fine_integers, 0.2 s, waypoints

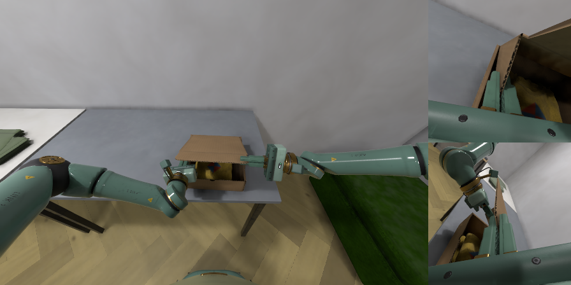R 423 -98 245, 12 99 -4, 49 -2 87, 3. L 511 120 142, 97 -1 -26, 3 -99 16, 3. Base. Head 0 45. Camera 133 0 620, 71 0 -71, 0 -100 0
42282,-9816,24544,-6464,-19903,-19624,262,51106,12027,14234,24052,1814,18419,312,0,0,0,-8,7857

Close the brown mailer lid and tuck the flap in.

42295,-9778,24563,-6339,-19978,-19661,521,51180,12103,14175,24168,1983,18376,1712,25,1,7,130,7811
